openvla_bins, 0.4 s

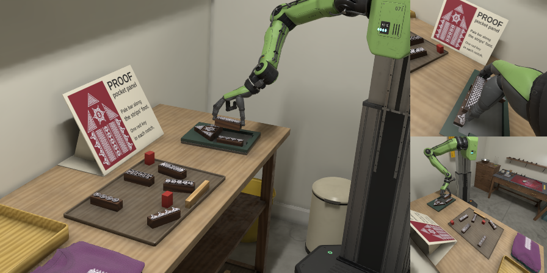R 89 -63 2087, -17 97 18, -94 -21 28, 94, tips 15 -8 124, 24 100 125, 6 100 125, -10 43 56. Base. Camera 854, 3 -92 -39

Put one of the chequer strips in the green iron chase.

128 128 128 128 128 128 209 128 128 128 128 128 128 128 128 128 128 128 128 102 128 125
